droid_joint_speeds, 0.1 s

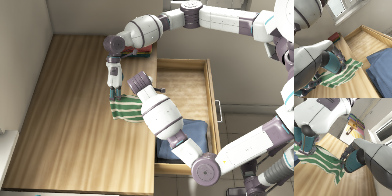R joints 95 38 -76 75 108 -66 -57, 808 -132 331, 2 2 -100, 8 100 2, 0, tips 23 52 151, 31 72 154, 5 71 153. L joints 70 14 -45 93 71 -87 -37, 667 -120 328, 0 -3 -100, 6 100 -3, 0, tips 24 -53 151, 31 -71 155, 6 -68 153. Torso joints 496. Base. Camera 682 1061 1618, -1 -67 -74, -100 1 1

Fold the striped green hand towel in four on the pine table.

[-0.06, 0.29, 0.05, 0.43, -0.03, 0.03, 0.15, 1.00, 0.000, 0.000, 0.000, 0.000, 0.000, 0.000, 0.000, 0.000, 0.000, -0.07, -0.03, -0.05, 0.28, -0.07, -0.01, 0.27, 1.00, 0.000, 0.000, 0.000, 0.000, 0.000, 0.000, 0.000, 0.000, 0.000, 0.000, 0.000, 0.000, 0.00]
